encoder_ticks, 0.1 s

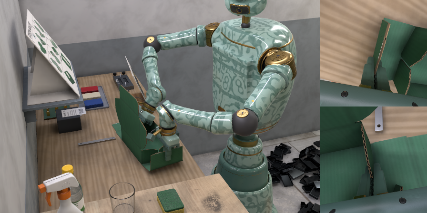R joints 88 32 -122 103 45 -63 116, 529 -149 23, 59 6 -81, 10 -100 0, 3. L joints 73 33 -82 91 103 -101 92, 494 154 67, 0 -5 -100, 7 -100 5, 2. Torso joints 350. Base. Camera 982 1260 917, -34 -82 -46, -92 39 -2
3052,2415,659,3221,2563,1334,3364,3,2880,2426,1120,3084,3222,901,3094,2,350,0,0,2048

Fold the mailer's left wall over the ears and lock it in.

3031,2412,661,3210,2531,1335,3381,5,2916,2409,1118,3091,3262,874,3128,0,349,0,0,2048
